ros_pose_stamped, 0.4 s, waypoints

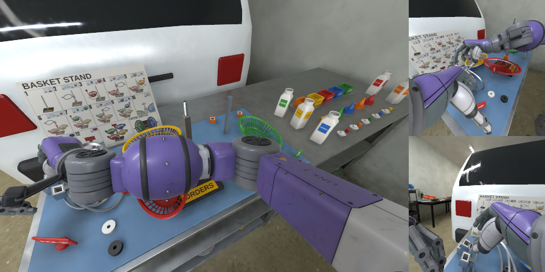R 460 304 964, 13 68 -72, 87 27 41, 38, tips 15 20 125, 23 73 125, 7 73 126, -10 40 66. L 315 331 948, -17 -47 -87, -94 35 0, 96, tips 15 12 123, 21 -106 124, 4 -106 125, -13 -107 122. Base. Head -11 44. Camera 181 -16 1272, 71 -14 -69, -19 -98 0
right_pose: {position: {x: 0.4605, y: 0.3040, z: 0.9643}, orientation: {x: -0.495, y: -0.784, z: -0.348, w: 0.140}}
right_gripper: {position: 0.0379}
right_thumb: {thumb_x: 0.0151, thumb_y: 0.0201, thumb_z: 0.1246}
right_index: {index_x: 0.0232, index_y: 0.0733, index_z: 0.1253}
right_middle: {middle_x: 0.0069, middle_y: 0.0729, middle_z: 0.1257}
right_ring: {ring_x: -0.0098, ring_y: 0.0401, ring_z: 0.0660}
left_pose: {position: {x: 0.3146, y: 0.3305, z: 0.9481}, orientation: {x: 0.553, y: -0.793, z: 0.147, w: 0.210}}
left_gripper: {position: 0.0960}
left_thumb: {thumb_x: 0.0151, thumb_y: 0.0120, thumb_z: 0.1231}
left_index: {index_x: 0.0211, index_y: -0.1057, index_z: 0.1242}
left_middle: {middle_x: 0.0040, middle_y: -0.1062, middle_z: 0.1253}
left_ring: {ring_x: -0.0125, ring_y: -0.1069, ring_z: 0.1215}
base: {forward: 0.0000, left: 0.0000, turn_left: 0.000}
head: {pan: -0.195, tilt: 0.760}

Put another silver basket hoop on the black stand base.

right_pose: {position: {x: 0.4605, y: 0.3337, z: 0.9003}, orientation: {x: -0.471, y: -0.787, z: -0.358, w: 0.173}}
right_thumb: {thumb_x: 0.0151, thumb_y: 0.0216, thumb_z: 0.1245}
right_middle: {middle_x: 0.0059, middle_y: 0.0719, middle_z: 0.1257}
right_ring: {ring_x: -0.0098, ring_y: 0.0402, ring_z: 0.0652}
left_pose: {position: {x: 0.3146, y: 0.3306, z: 0.9484}, orientation: {x: 0.553, y: -0.793, z: 0.148, w: 0.210}}
base: {forward: -0.0001, left: 0.0001, turn_left: 0.000}
